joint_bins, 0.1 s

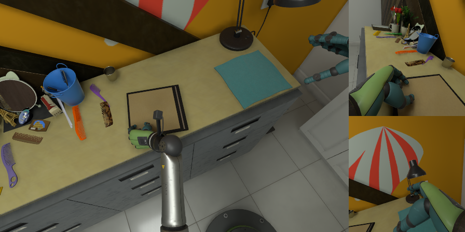R joints 40 48 -15 143 26 -91 96, 504 -226 334, 68 46 -57, 70 -64 32, 96, tips 15 -12 123, 21 106 124, 4 106 125, -13 107 122, -28 104 102. L joints 33 17 -29 86 -15 -72 117, 717 235 27, 70 -24 -67, -30 -95 3, 17, tips 15 -24 125, 15 -69 126, 6 -43 75, -10 -40 66, -21 -39 60. Camera 335 255 742, 43 -19 -88, -48 -88 -4

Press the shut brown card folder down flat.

128 128 128 128 128 128 128 255 128 128 128 128 128 128 128 128 128 128 128 128 128 128 128 128 127 128 126 127 130 129 45 128 128 128 128 128 128 128 128 128 128 128 128 128 128 128
